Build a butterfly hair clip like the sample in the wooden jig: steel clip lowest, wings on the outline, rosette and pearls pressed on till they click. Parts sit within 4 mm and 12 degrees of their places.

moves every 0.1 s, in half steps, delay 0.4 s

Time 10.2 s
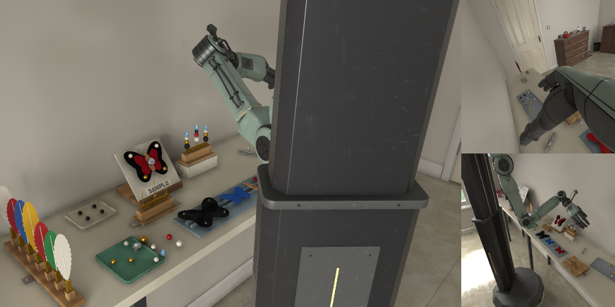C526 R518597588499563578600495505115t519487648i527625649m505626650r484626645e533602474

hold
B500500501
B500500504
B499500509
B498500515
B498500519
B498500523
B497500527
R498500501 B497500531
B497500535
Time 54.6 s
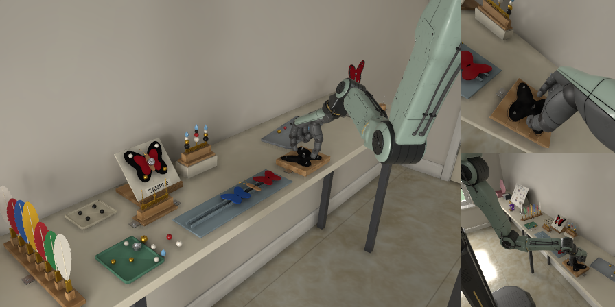C526 R568657579500600500427500568034t519520648i520593650m508553590r487549580e600600476

R433500429
R441502436
R448504444
R458508454
R468514464
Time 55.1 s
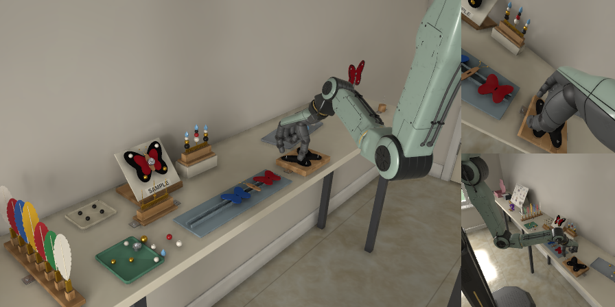C526 R552652563501600501427500569033t519520648i520591650m508553590r487549580e598603462

R482518481
R493518493
R499510498
R500504500
R500500500
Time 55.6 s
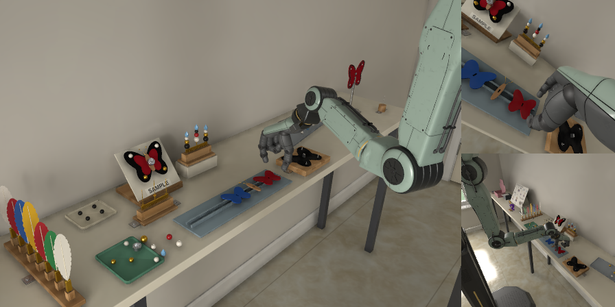C526 R539653549501600501427500569033t519520648i520591650m508553590r487549580e599604453

hold
hold
hold
R494510495500502500500t500503500i500497500
R488520489t500505500i500495500
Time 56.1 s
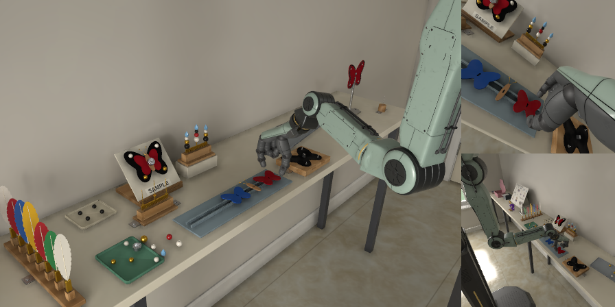C526 R538656548500600500427500569033t519520648i520591650m508553590r487549580e600604452

R489526491
R494526495t500501500
R498522497t500505499i500494499m500500498r500500498
R499518498t500501500i499500500m499500500r500499500
Rt500503500i500497500m499500500r500500499
Rt500499500i500502500m500500501r500500501
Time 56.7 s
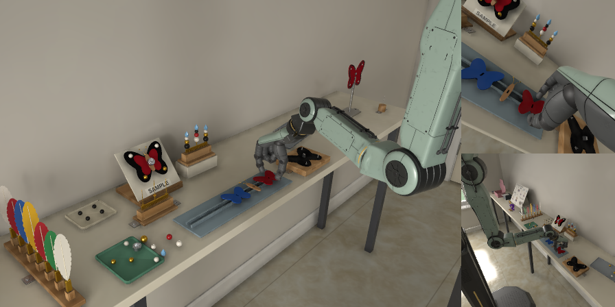C526 R536660546500600500428500569026t520524648i520587650m508553590r487549580e600604452

Rt500499500
hold
Rt500501500i500499500
Rt500504500i500495500
Rt500508500i501492500
Rt500510500i501490500
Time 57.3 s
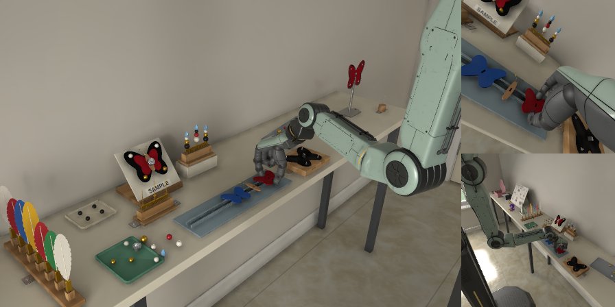C526 R536663546500600500428500569024t520526648i520586650m508553589r487548580e600604452

Rt500506500i500497500
Rt500502499i500497499m500500499r500500499
Rt501506498i501492497m500499496r500500496
Rt501509498i502488497
Rt501510498i501490498m500500496r500500496
R500492500t501512498i501490498m500500496r500500497
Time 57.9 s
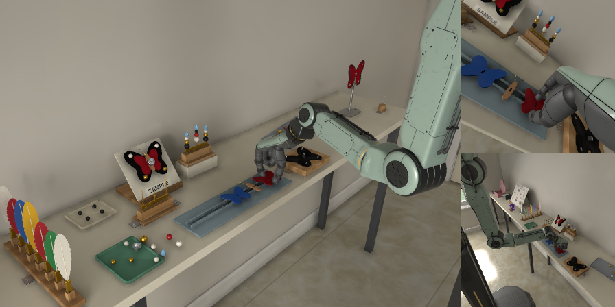C526 R536663546500600500428500569016t520532649i520581650m508553589r487548580e600604451

R503482500t501513497i501489497m500500496r500500497
R507464507i502488497m500500496r500501497
R514450517m500500496r500501497
R531456534t500505499m500500496r500501497
R551470552i500498500r500501497
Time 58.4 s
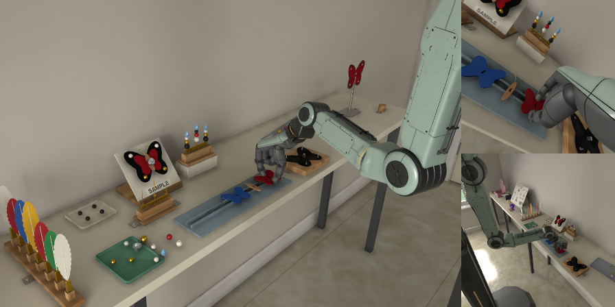C526 R536662546500600500428500569014t520532648i520578650m508552583r487548574e600604451

R548484552t499492503i499508503m500500511r500499509
R524496527i498510503
Rt499499501i499503501m499501508r500499507
Rt500500501i500501501m499501503r500500502
R499500498500500500500t500502500m500500501
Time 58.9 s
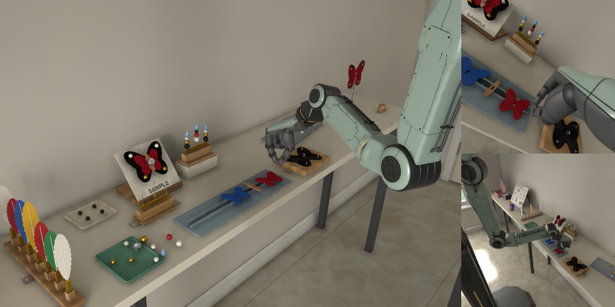C526 R543652553500600500428500569000t521545646i522566647m508552578r486550570e599604455

R495500493t500498500i499504500
R487500482t500491500i499509500
R478502472500502500500t500484500i498515500
R471504462t500485500i499513500
R472508463
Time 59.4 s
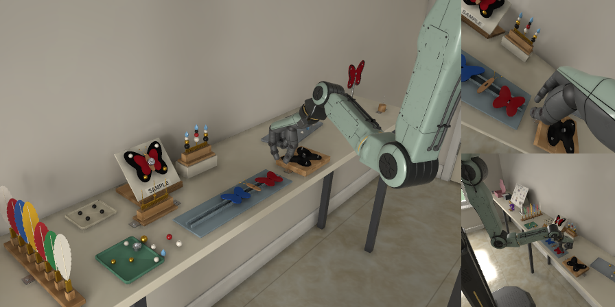C526 R546652556500600500428500569004t520540648i521574650m508552590r487548579e599604458

R478512472
R487516485500500500500
R497516495
R499510498
hold
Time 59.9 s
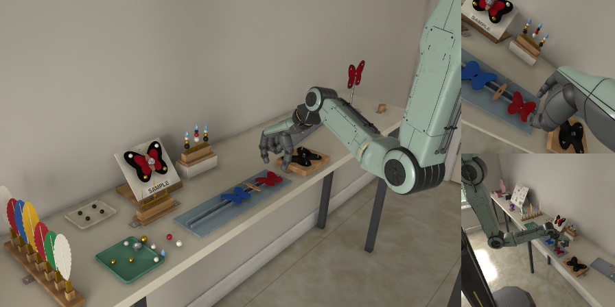C526 R540653548500600500429500570029t519523648i520590650m508552590r487548579e600604453

hold
hold
R495512496500502500500
R491522491
R493528493
R495526496
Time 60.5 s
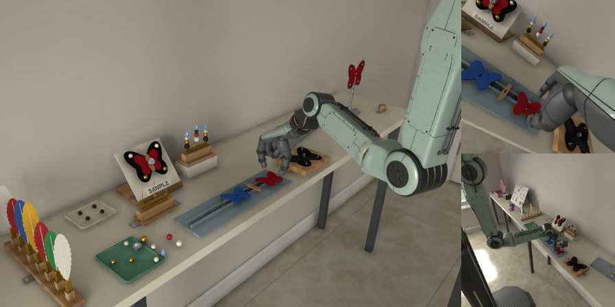C526 R538656546500600500429500570030t519522648i520590650m508552590r487548579e600604451

R498522497
R499516498
R500510500
R500502500
hold
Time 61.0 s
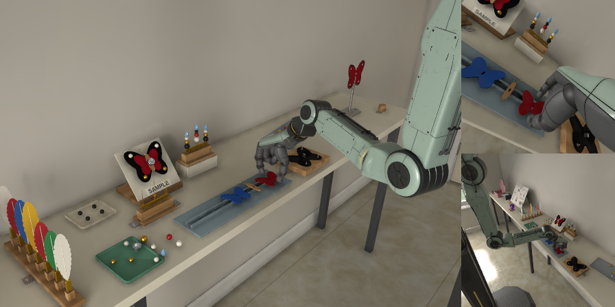C526 R537661545500600500429500571030t519522648i520590650m508552590r487548579e601604450

hold
Rt500502500i500499500
Rt500506500i500496500
Rt500509500i500492500
Rt500510500i501489500
Rt500509500i501489500
hold
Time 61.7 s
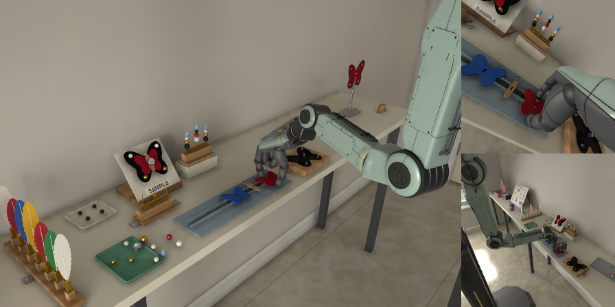C526 R536664545500600500429500571030t519522648i520590650m508552590r487548579e601605450

Rt500500499i500496499m500500499
Rt501505498i501491497m500500496r500500497
Rt501509497i502488496r500500496
Ri502489497m500500496
Rt501511498i502489498m500500496r500500497
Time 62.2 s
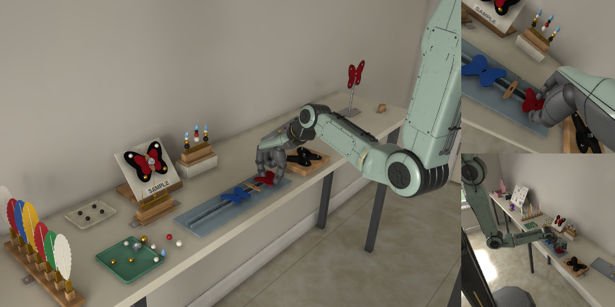C526 R536663545500600500429500571015t519533649i520582651m508552590r487548579e601604450

Rm500500496r500500497
Rm500500496r500500497
Rm500500496r500501497
R500492500
R501480502m500500497r500501497
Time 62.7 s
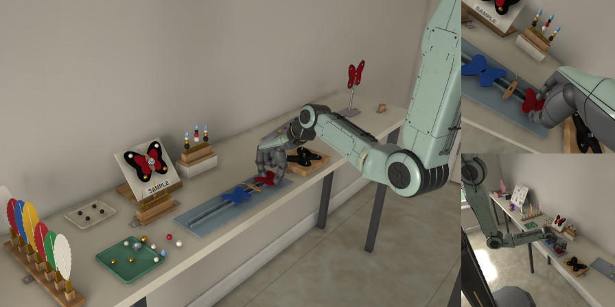C526 R537664545500600500429500571014t520533648i521580649m508552584r487548575e601605450

R506462508
R514452517m500501498r500501498
R531456534
R548468554500498500500m500501499r500502499
R560482568
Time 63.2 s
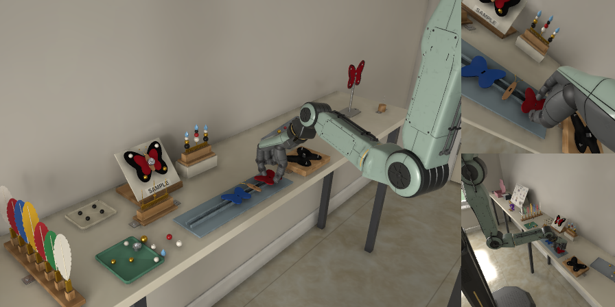C526 R537661545500600500429500571014t520533648i521580650m508552578r487549570e601605450

R566494573
R566498573500498500500
R565500572
R560502565500498497500
R552504556
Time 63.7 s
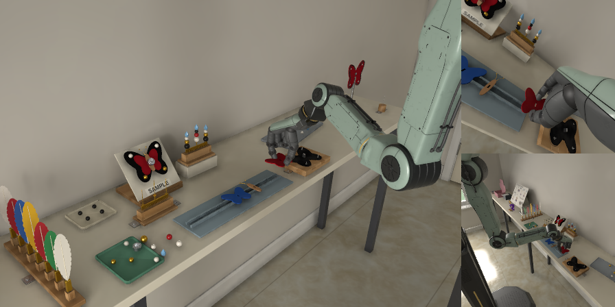C526 R545652554500600500429499570014t520533648i521580650m508554576r487551568e599604457

R542508546
R531512534
R518516519
R507516507
R501512502
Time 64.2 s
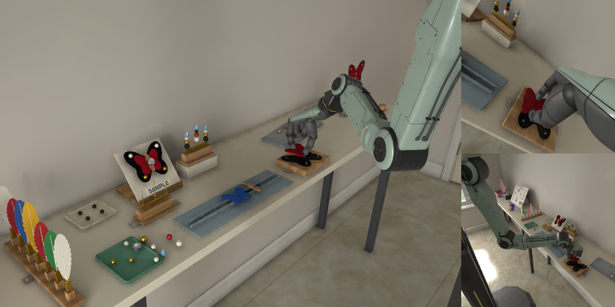C526 R564652574500600500427500569014t520533648i521580650m508554576r487552568e599602472

hold
hold
Rt502511497i501490497
R499500498
R497502500
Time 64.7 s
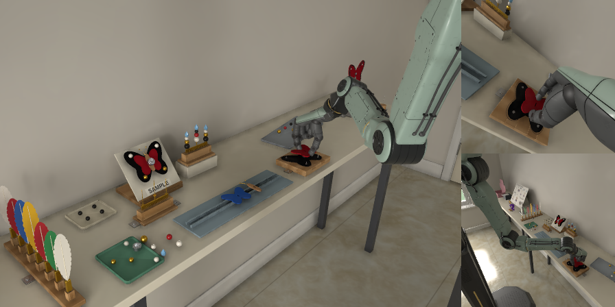C526 R569656579500600500427500569014t520533648i521580650m508554576r487552568e600600476

R497506500
hold
R500504500
R500506500
R500508500
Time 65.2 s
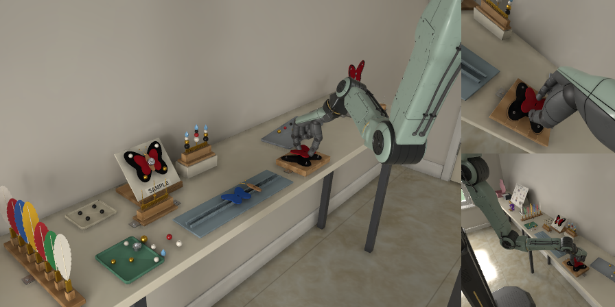C526 R568656579500600500427500569014t520533648i521579649m508554576r487552568e600600476

R500508500
R500508500
hold
hold
R500500500
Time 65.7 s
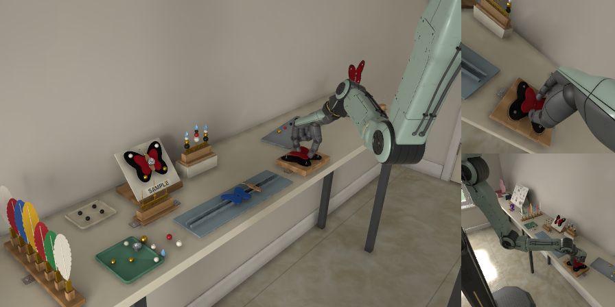C526 R568658579500600500427500569014t520533648i521579649m508554576r487552568e600600476

hold
Rt501508498i501493498
Rt500503500i500498500
Rt500499500i500501500
hold
Rt500499500
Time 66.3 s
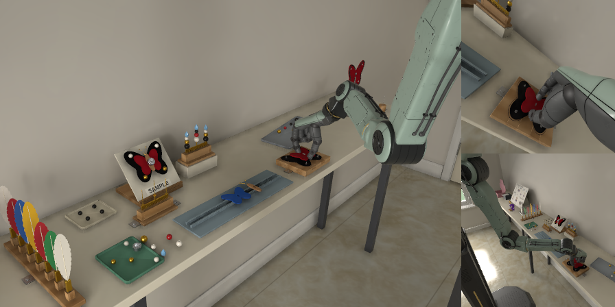C526 R568659579500600500427500569014t520533648i521579649m508554576r487552568e600600476

Ri500501500
Rt500497500i499503500
Rt500496500i499504500
Ri500504500
Rt500497500i500502500m500499505r500498505
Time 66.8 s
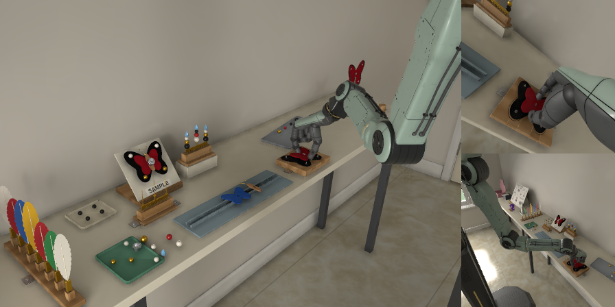C526 R568659579500600500427500569017t520531648i520581650m508554576r487552568e600600476

R500498500m500500507r500497508
R500488500i500501500m500500507r500497508
R500474500m500500507r500499506
R499462498m500499506r500500504
R499458498
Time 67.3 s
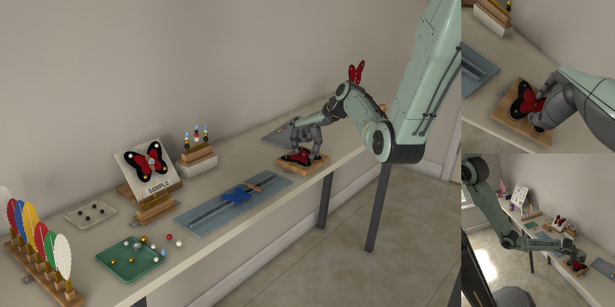C526 R568659579500600500427500569024t520527648i520586650m508553577r487551569e600600476

R500472500m499500502
hold
Rm500500501
R500500500t499499500
hold
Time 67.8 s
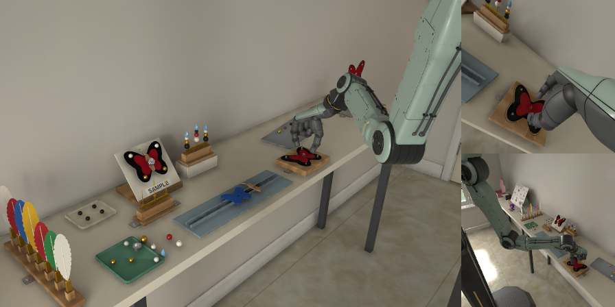C526 R568652579500600500427500569025t520526648i520587650m508552588r487549579e600600476

Rt499495501i499506501
Rt500484502i499518502
Rt500472501i499528501
Rt501469498i501528497
Rt500478497i501518496
hold
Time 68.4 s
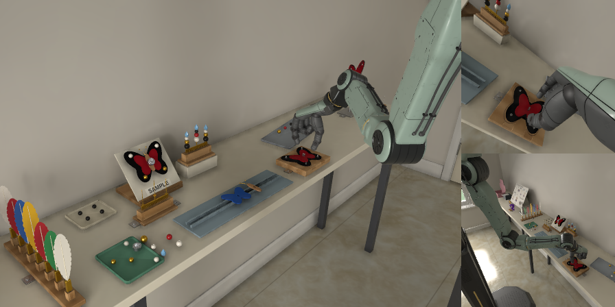C526 R568650579500600500427500569030t519522649i519591650m508552589r487549579e600600476

Ri500506498
hold
Rt501505501i500501500
R492500489500510500500t501509501i500496500
R480500475501522502500t500511501i500493500
R472500463500530500500t500510500i500491500
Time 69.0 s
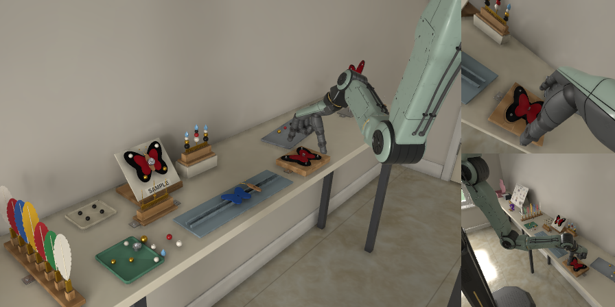C526 R568650579500600500427500569080t519487647i520620650m508552589r487549579e600600476

R470500460500534500500t500510500i500491500
R470502460500536500500t500510500i500490500
R468502461500536500500t500509498i500490496
R468500461500536500500t500510493i500490491
R469500459500538500500t501511485i501490486
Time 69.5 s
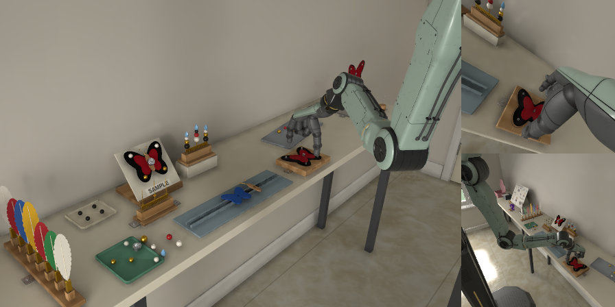C526 R565650575500600500438500578064t520499649i520613650m508552589r487549579e599602469

R469502459500538500500t502510483i502491485
R467502460500536500500t502507488i502491490
R468500461500536500500t501507494i502491495
R470502460498536501500t500509498i501491499
R468502461498536501500t500509499i501495500
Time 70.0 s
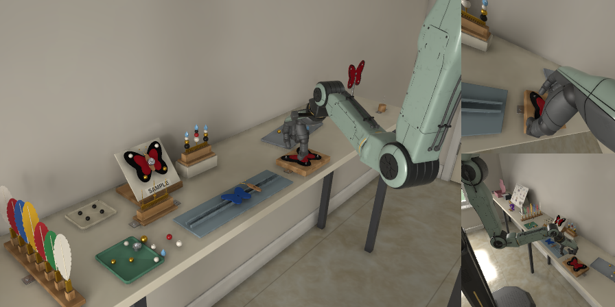C526 R556650564500600500469500595037t520517641i520595640m508552589r487549579e599604456

R467500460500536500500i500495500
R467500460500536500500t500501500
R468502461498536501500i500497500
R468502461498536501500t500501500
R468502461497538500500t500501500
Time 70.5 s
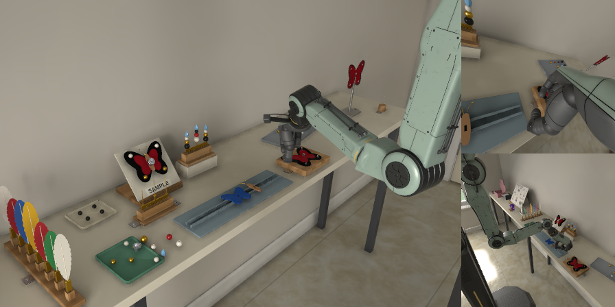C526 R548651554500600500500500600019t522529629i523581630m508552589r487549579e599604452

R470502465497536500500t500502499i500497499m500500499
R473504465497536500500t500502500i500500501m500500501
R475506468498536501500t500502500i500499500m499500500
R476506473498536501500i500501500m500500501
R477506474497536500500
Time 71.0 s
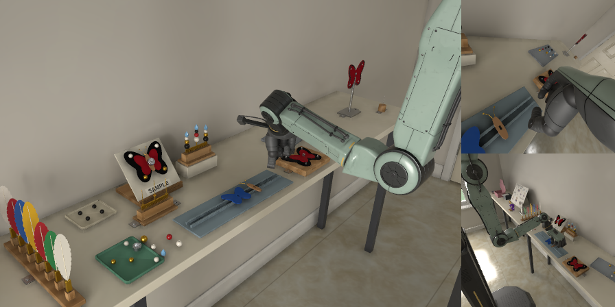C526 R539651543500600501535499594012t522533629i523577630m508552589r487549579e594604454

R480508475497534500500
R479518473497522500500
R478528472
R483528480
R493524490500500500500
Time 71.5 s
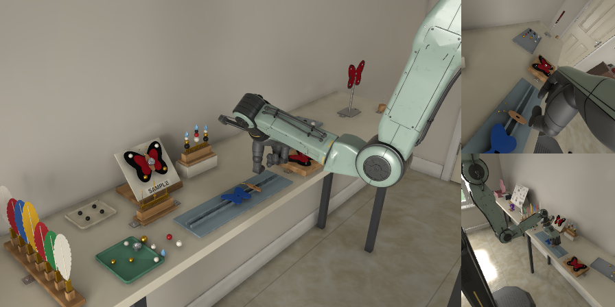C526 R532652534499600501565500576010t522536628i524576630m508552590r487549579e585602459

R499516498
hold
hold
hold
R493508507498502501500
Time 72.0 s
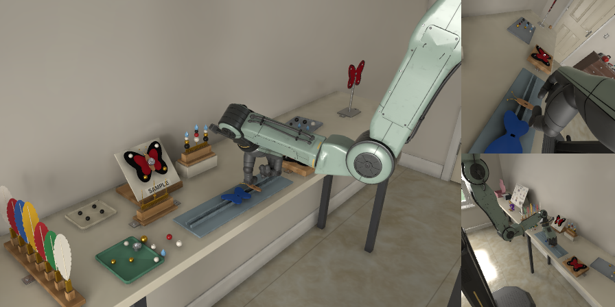C526 R527659528500600500575499567010t522536628i524577630m508552590r487549579e581602460

R489518515498504501500
R489524515500504500500
R492524510
R496520505
R500516503
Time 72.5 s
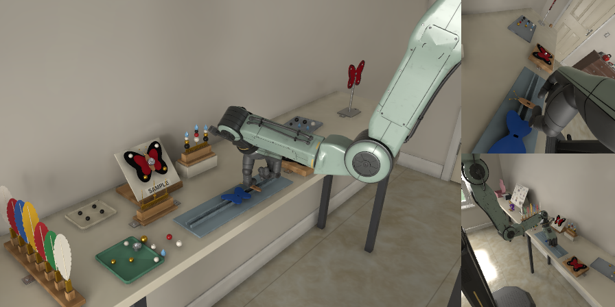C526 R526661529500600500575500566010t522536628i524577630m508552590r487549579e580601461

hold
R500502500
hold
hold
Rt500501500i500499500
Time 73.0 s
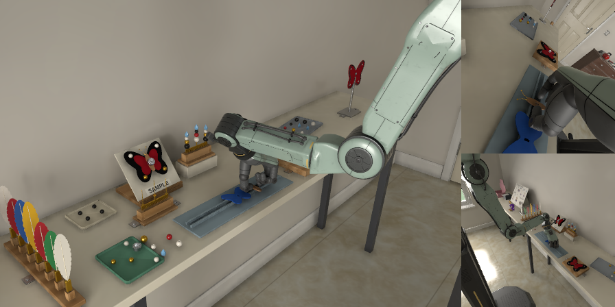C526 R524666531500600500576500565010t522536628i524577630m508552590r487549579e577600463

Rt500504500i500495500
hold
Rt500503500i501495500
Rt500502500i501495500
Ri501495500
Rt500502500i500495500
Rt500504500i500495500
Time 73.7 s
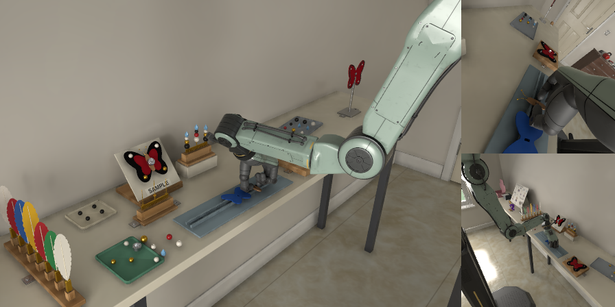C526 R524666531500600500576500565005t522539629i524573631m508552590r487549579e577600463

Rt500501499i500499499
Rt501503498i501497498m500500498r500500499
Rt501505497i501495496m500499496r500500496
hold
R500498500t500507497i501493497m500500496r500500496
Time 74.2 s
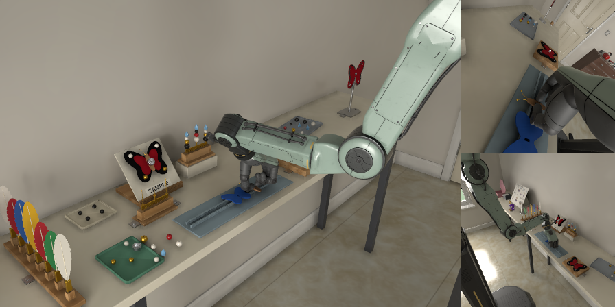C526 R524666531500600500576500565000t522540629i524567632m508552590r487549579e577600463

R500492500i501494497m500500496r500500497
R501480502m500500496r500500497
R505462504m500500496r500501497
R511448509
R524448524t501507497m500500496r500501497
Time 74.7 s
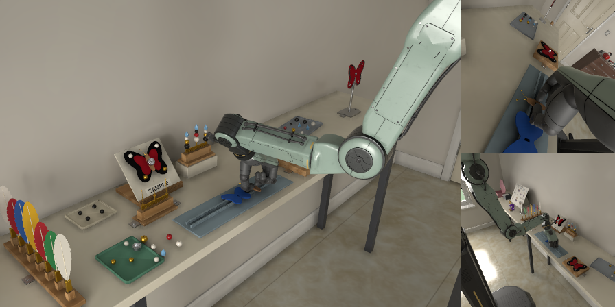C526 R524666531500600500576500565000t522540629i525567631m508551586r487549576e577600463

R537456542
R554472560m500501497r500501497
R564486570
R567494575500498500500
R567498575m500502499r500501499
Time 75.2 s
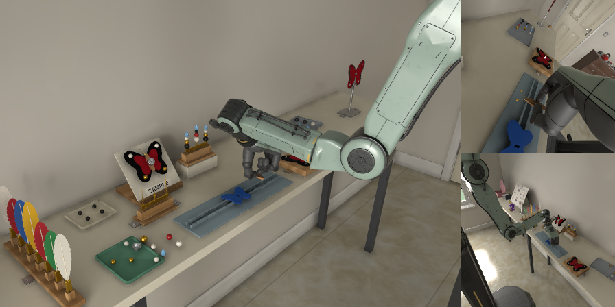C526 R526657533499600500576500565000t522540629i525567631m508552580r487550571e579601463

R568500577
R567502575
R566502573
R565504572
R559508566
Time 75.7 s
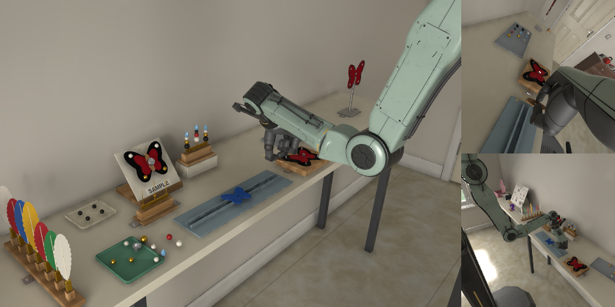C526 R542651550499600499576501566001t522540629i525567631m508553576r487551568e584601467

R550512558503498500500
R538520544
R526526530
R513526515
R503520505502500499500
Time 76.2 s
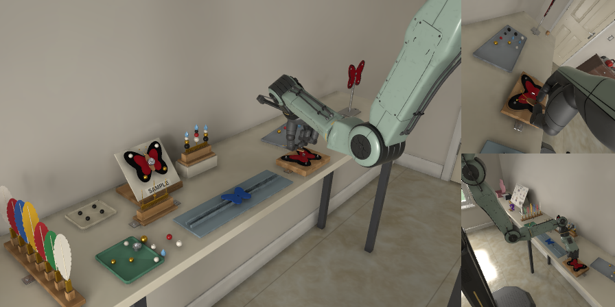C526 R563652572499600499576502566001t522540629i525567631m508554576r487552567e586600475

R500512500
hold
hold
hold
R500504500
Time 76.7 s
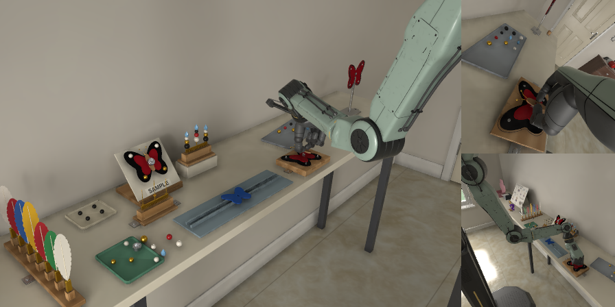C526 R569658579499600499575501566001t522540629i525567631m508554576r487552567e587599478

R500506500500502500500
R500508500
R500508500
R500508500
R500508500
